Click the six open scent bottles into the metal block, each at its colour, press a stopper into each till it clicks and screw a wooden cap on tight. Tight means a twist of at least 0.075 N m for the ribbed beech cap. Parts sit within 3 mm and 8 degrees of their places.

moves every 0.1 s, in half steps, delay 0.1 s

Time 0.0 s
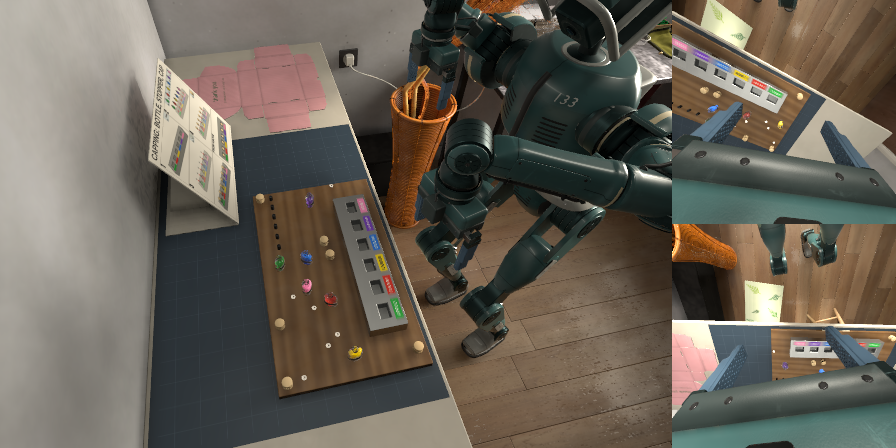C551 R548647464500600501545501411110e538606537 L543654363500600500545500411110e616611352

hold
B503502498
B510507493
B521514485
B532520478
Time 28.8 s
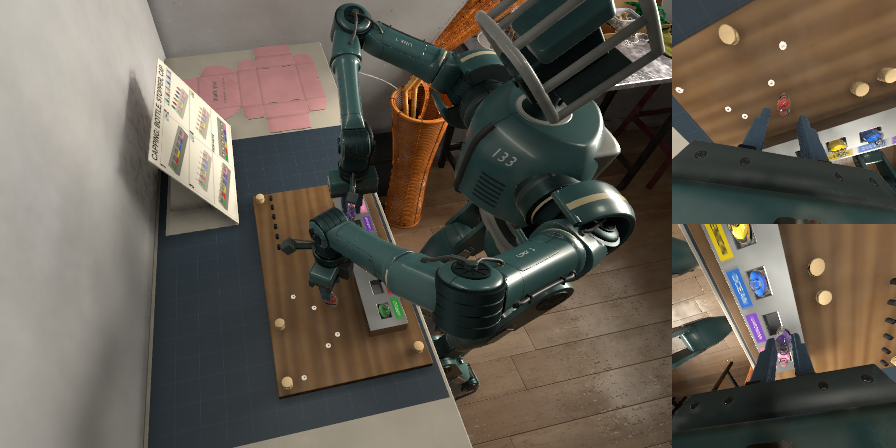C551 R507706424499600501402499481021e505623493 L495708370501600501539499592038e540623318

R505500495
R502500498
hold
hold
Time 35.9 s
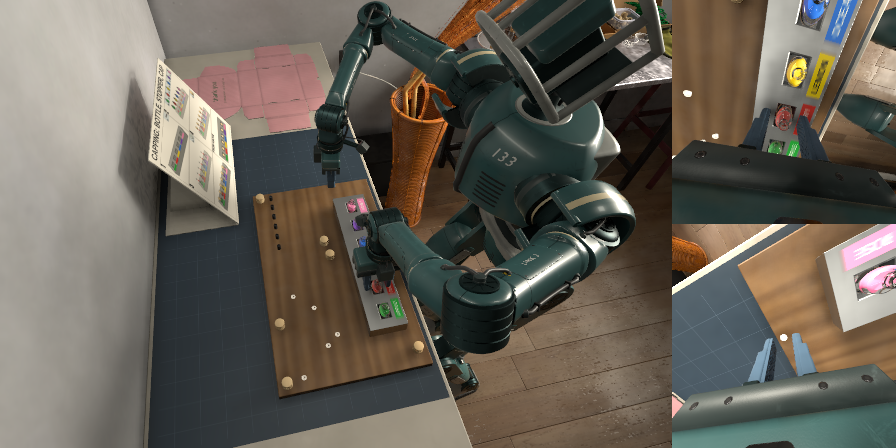C551 R493719463500600501502501400024e522637526 L521714377501600500598499522038e542624314

R500516500500500500483 L500498500
R500508498 L500488500
R500504500 L498472498500502500486
L495452493500508500500
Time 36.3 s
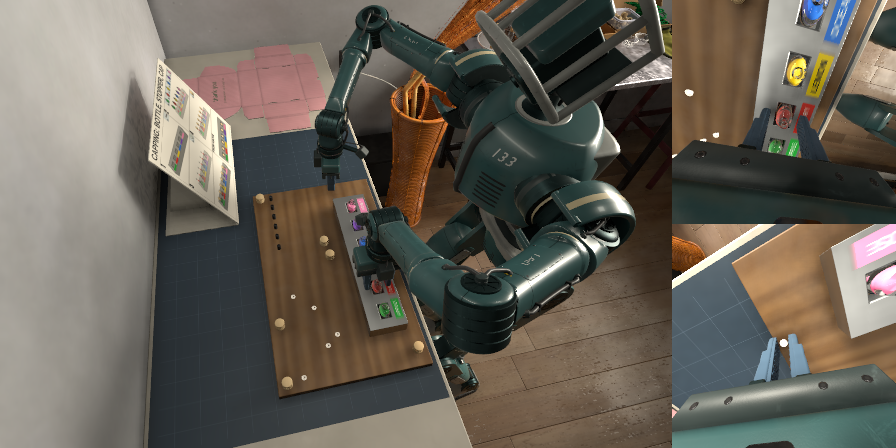C551 R493723463500600501502501400010e521639526 L521713377501600500598499522037e543623313

L487442483500518500500
L467460463500542500500
L449488441500568498500
L436516424500586498500e519530467
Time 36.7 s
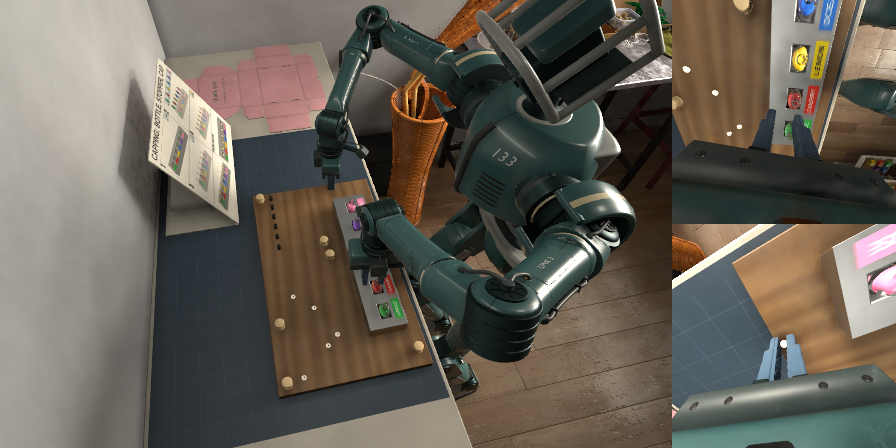C551 R493723463500600501502501400009e521639526 L516704371500600500600500500024e547620309

R500498498 L431534419500592500500e514534472
R504490493 L436540424500588500500e506536481
R506478483 L444536434500578500500e503534486
R514460460 L460524453500554502500
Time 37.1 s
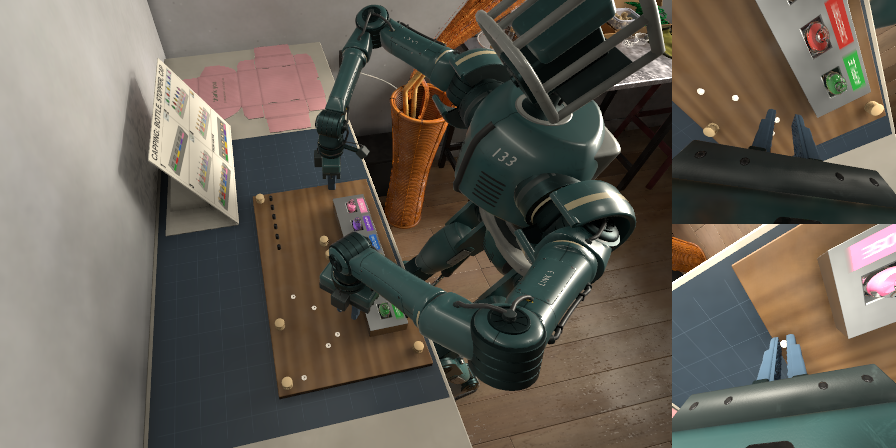C551 R494721462500600501502501400009e521638526 L503710356501600501581499442024e550627304

R525444438 L478514475500530502500
R535438417
R539442408 L498500498498504500500
R543458398e451466419
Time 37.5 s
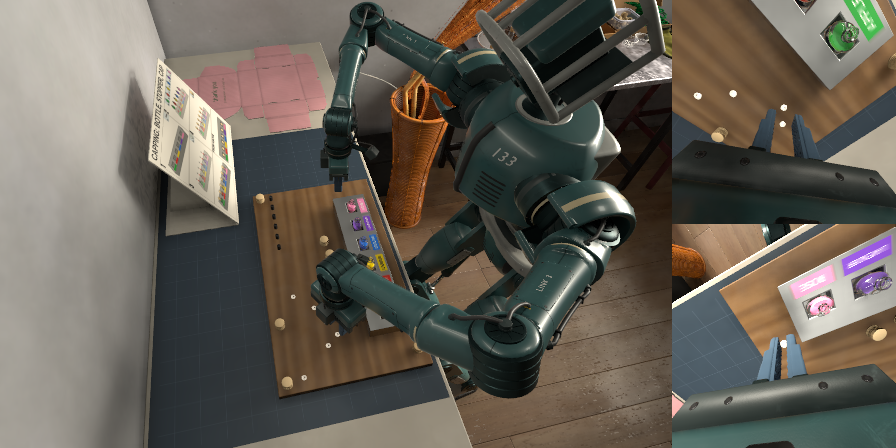C551 R499710448500600501502501400009e516634519 L499713351501600501568500427024e550631302

R546474395e450470402
R543488400
R535498415
R523502446
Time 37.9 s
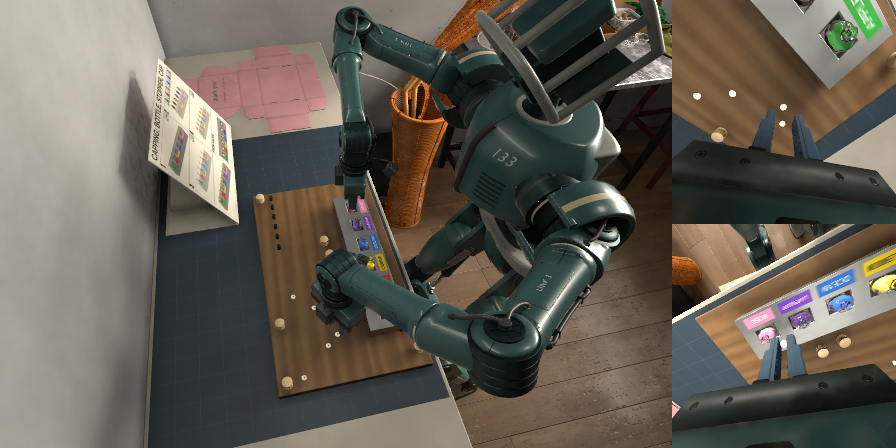C551 R508705427500600502502502400009e506628501 L499713351501600500568499427024e550631303

R512502472
hold
R501500496
hold
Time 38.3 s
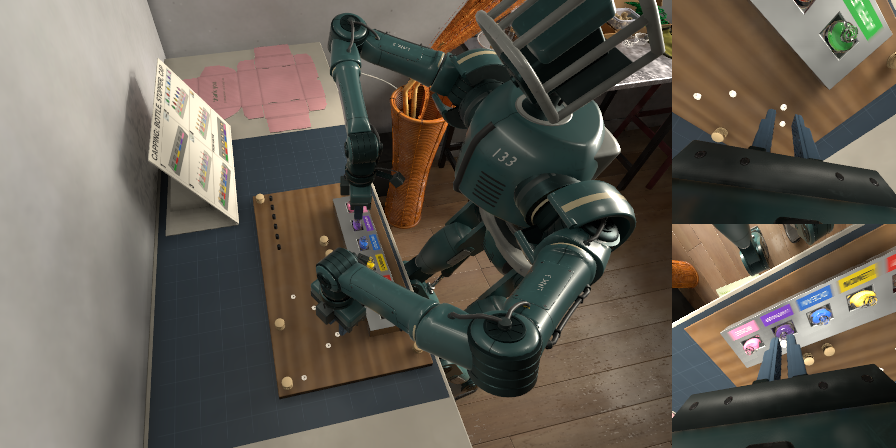C551 R510705422500600501502501400009e503628493 L499713351501600500568499427024e550631303

hold
hold
L500522500
L498542498
L498548498
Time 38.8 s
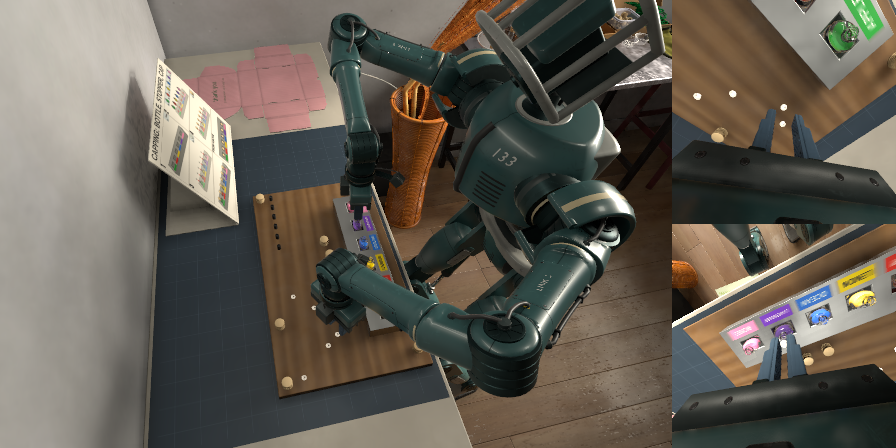C551 R510705422500600501502501400009e503628493 L499714351501600500568499427024e550631303

L500538500
L500526500
L500516500500500502483
L500508500
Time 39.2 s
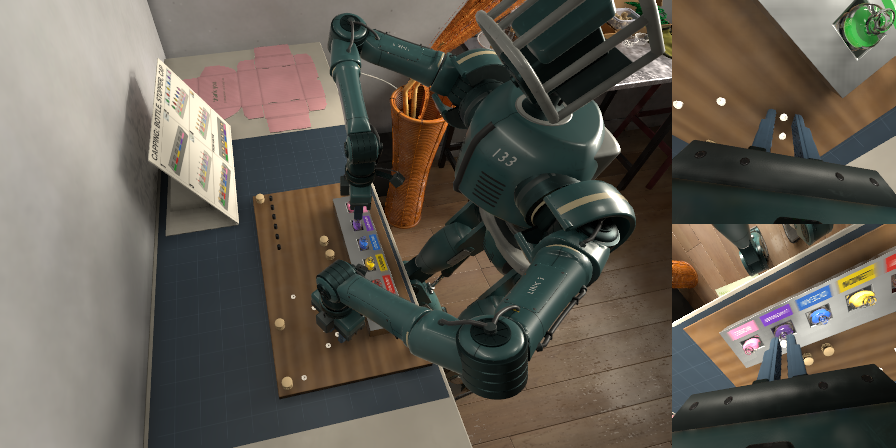C551 R510705422500600501502501400009e503628493 L499722351501600500568499427024e548635303

R500502500
R500510500 L500502500
R500518500
R500518500
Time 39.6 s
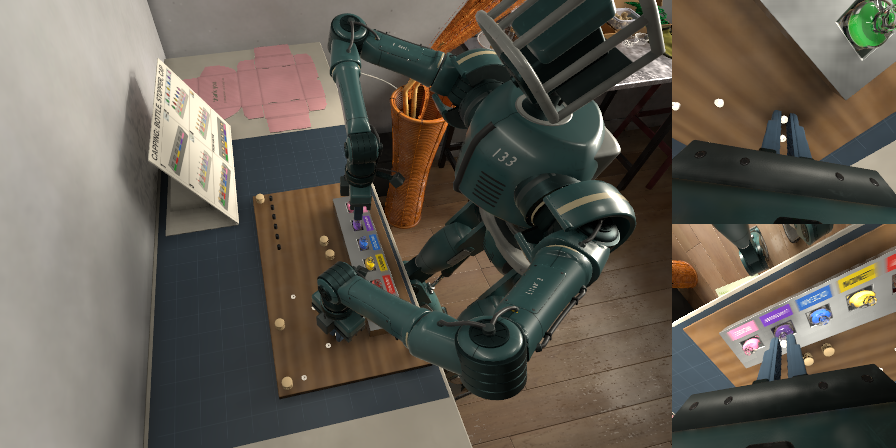C551 R510706422500600501502501400009e503628492 L499723351500600500568500427010e548636303

R498514502500500502507
hold
hold
hold
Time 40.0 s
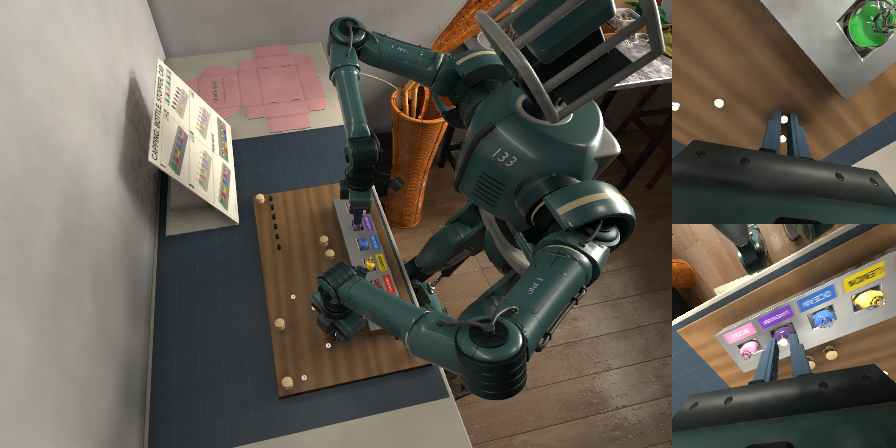C551 R510709422499600501502501400016e503630492 L499723351500600500568500427010e548636303

L500498500
L504492503
L508482510
L522468525
L534460542e504470503
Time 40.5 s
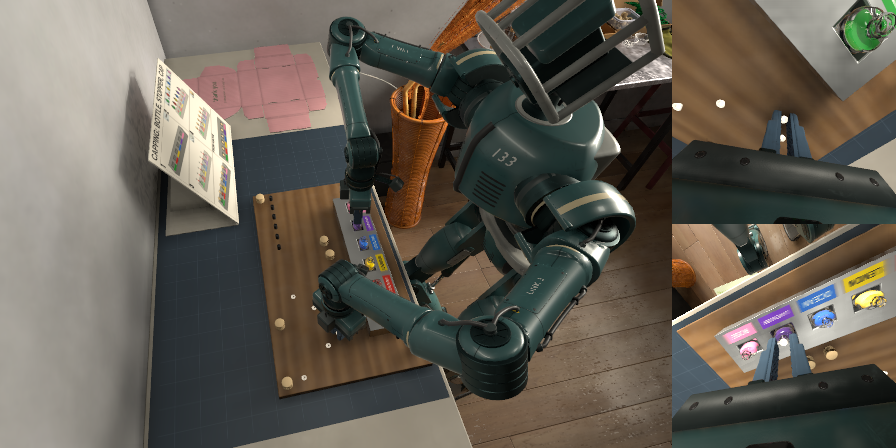C551 R510709422499600501502501400016e503630492 L500722351500600500568500427010e548635303

R502492500 L546456556e501468506
R502486502 L554458564e495468513
R500488512 L558460569e493468515
R500498522 L558462569e490468518
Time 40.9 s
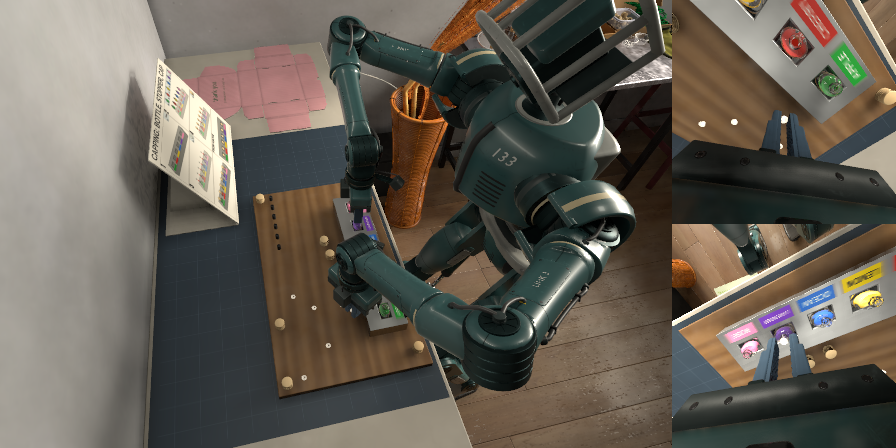C551 R510708422499600501502501400016e503629493 L508713362500600500568500427010e548629305

R500512518 L553470562
R500520508 L545478552500500498500
R500522500 L528490532
R500524500 L513496517
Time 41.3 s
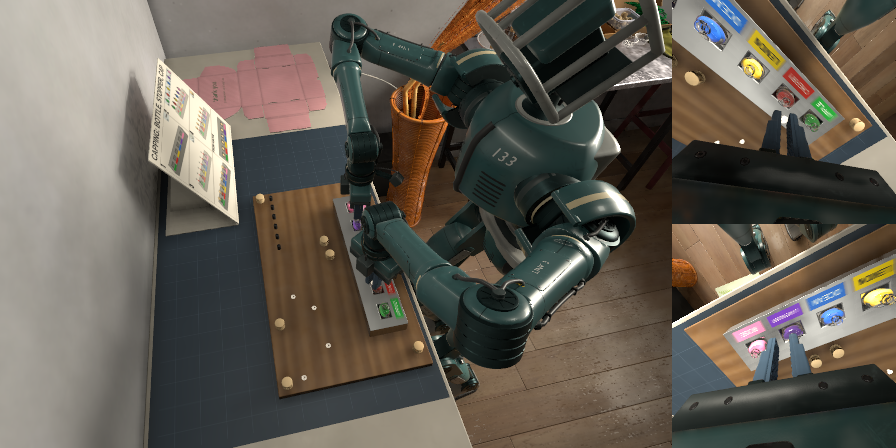C551 R510709425499600501502501400016e504630496 L518707373500600500568500427010e546624309

R500524500 L503500507
hold
R500512502
R500504502
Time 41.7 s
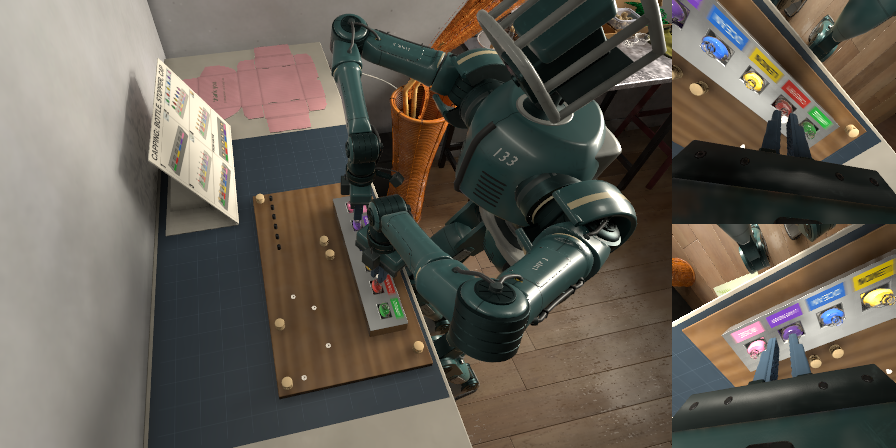C551 R510709425498600500502500400016e504630496 L522706377501600500568499427010e545623311

hold
R500504500
hold
hold
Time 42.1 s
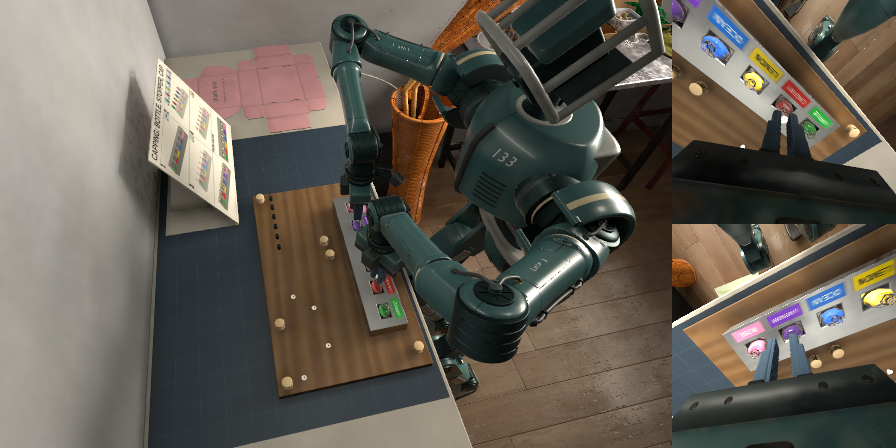C551 R510709425499600500502500400016e504630496 L521706377501600500568499427010e545623311

R500496500500500498508 L500510498
R500488500e502486498 L500520498
R498476500 L500520500
R500472500 L500514500502500500506
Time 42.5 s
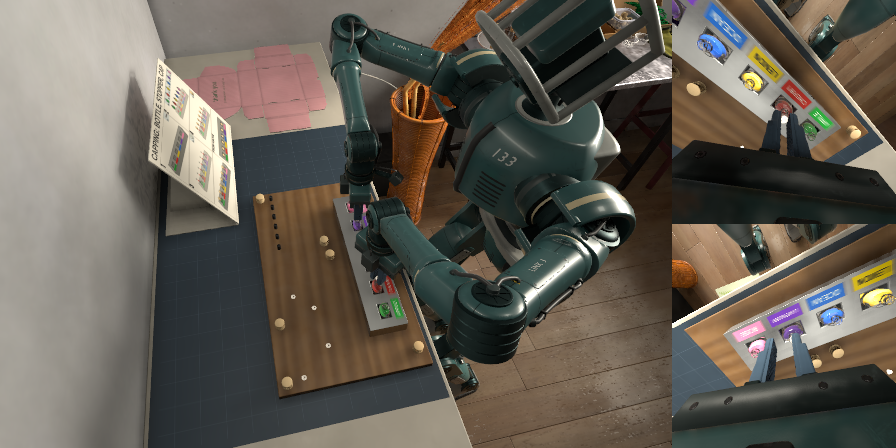C551 R510708425500600501502501400024e504629496 L521708377501600500568499427010e545624311

R500478500
R500488500
hold
hold
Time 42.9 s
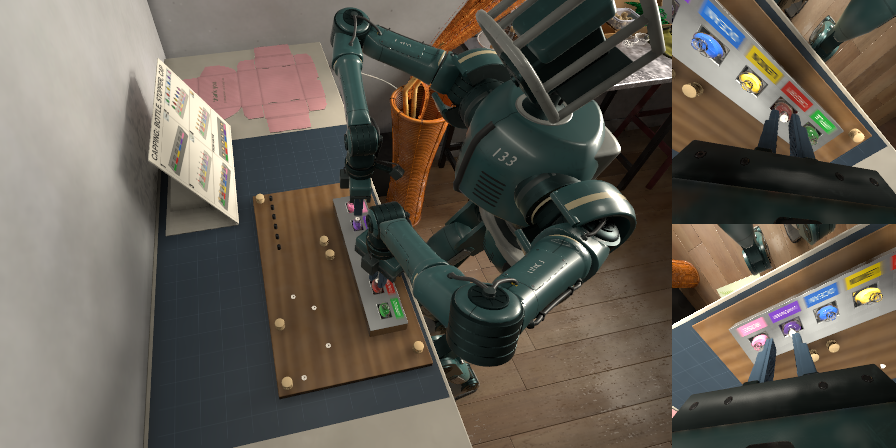C551 R510703425500600501502501400024e505627497 L521709377501600501568500427016e544625310

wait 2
L500492500
L500486498
L508488491
L515498485
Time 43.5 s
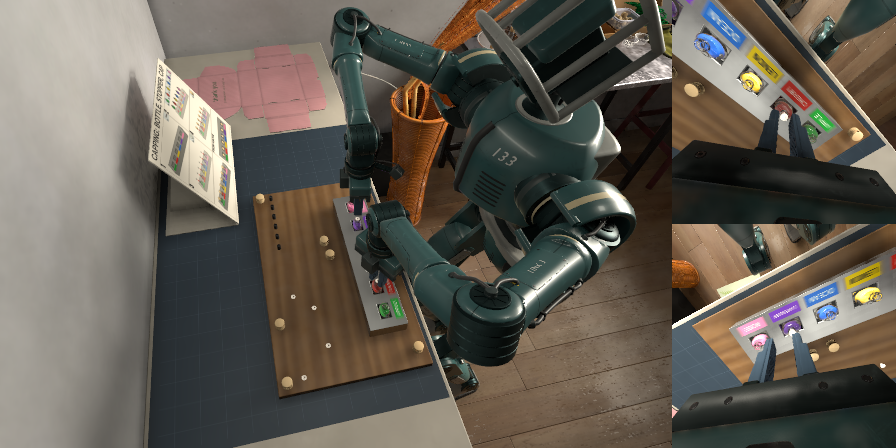C551 R510703425500600501502501400024e505627497 L521708376501600501568500427016e545625310

L513512486
L506520493
L502522498
L500524500498500500500
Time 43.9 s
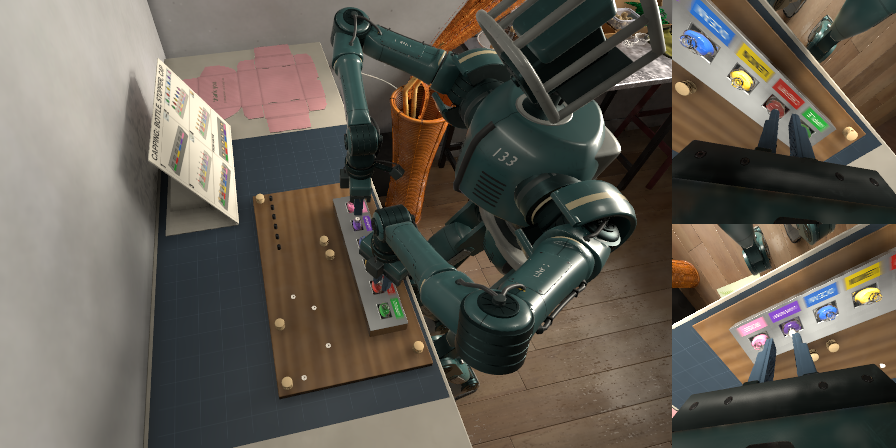C551 R510703425500600501502501400024e505627497 L524709374501600501568500427015e547625308

L500524500
hold
L502512498
L502504498
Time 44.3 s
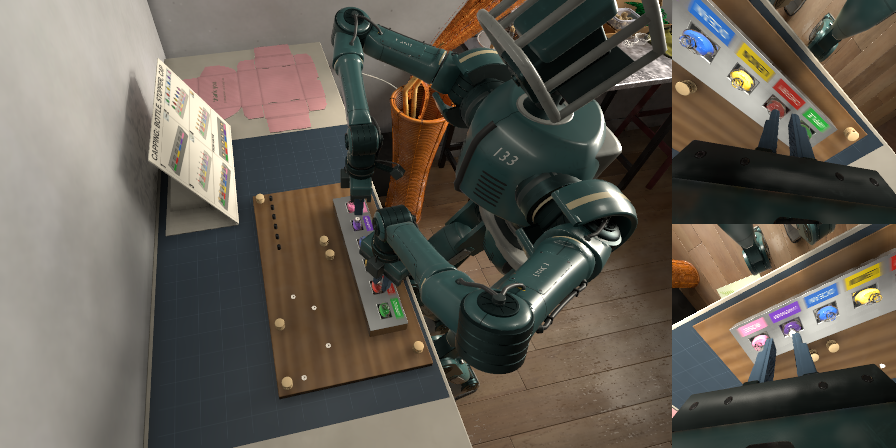C551 R510703425500600501502501400024e505627497 L523709374500600501568501427015e546626308

hold
L500504500
hold
hold
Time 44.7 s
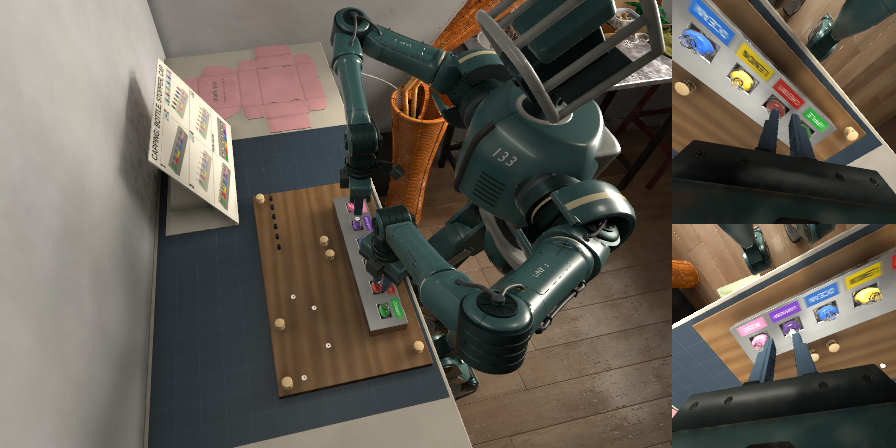C551 R510703425500600501502501400024e505627497 L523709374500600501568500427016e546626308

hold
hold
L499496496500500500508
L494486491500502500500
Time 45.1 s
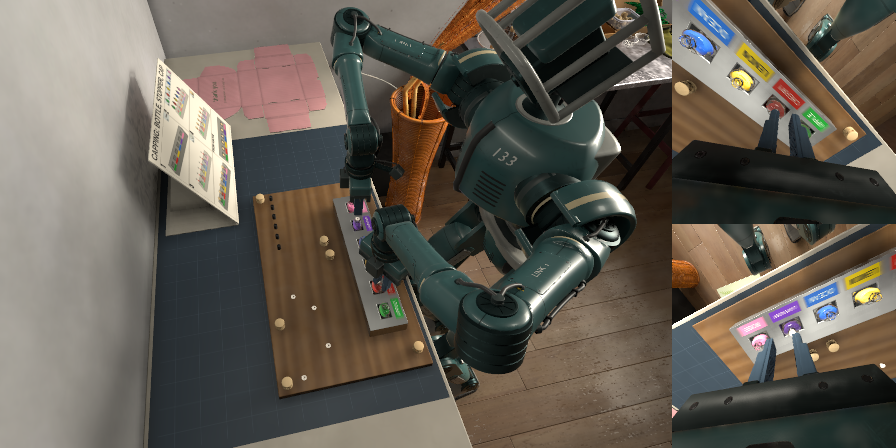C551 R510703425500600501502501400024e505627497 L523709374501600501568500427016e546626308

L477480473500508500500e519488486
R498500498 L458482455500512500500
R491502486 L444494436500516500500
R478506469 L434504423500520500500
